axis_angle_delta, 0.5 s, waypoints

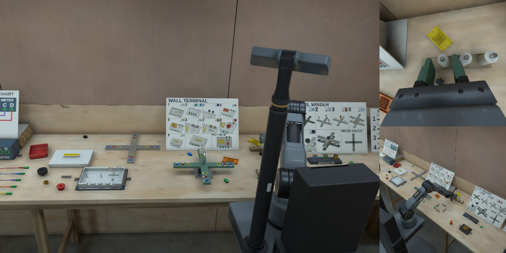R 681 -156 78, 78 -1 -63, -2 -100 0, 38. Base. Camera -862 573 978, 88 -16 -45, -17 -99 4

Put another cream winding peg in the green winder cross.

position: 2.7 0.0 -3.1; rotation: 0.02 -0.96 -0.29 0.1
